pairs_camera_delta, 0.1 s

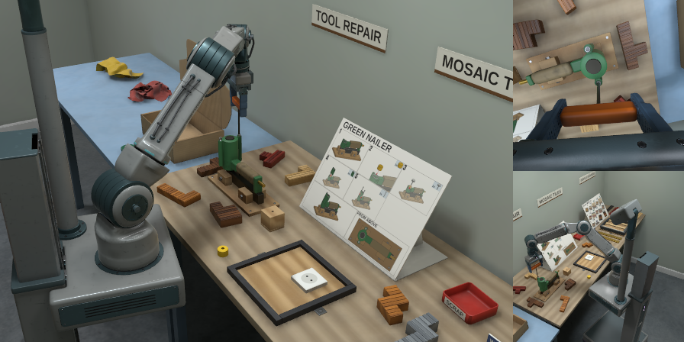R -56 -197 1881, 0 88 47, -34 -44 83, 83. Base. Camera 980, 0 -88 -48

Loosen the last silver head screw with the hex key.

position x=+0 y=+0 z=-1 rotation rx=-0.6 ry=-16.4 rz=-8.6 grip=-10 | base forward=+0 left=+0 turn_left=+0.0
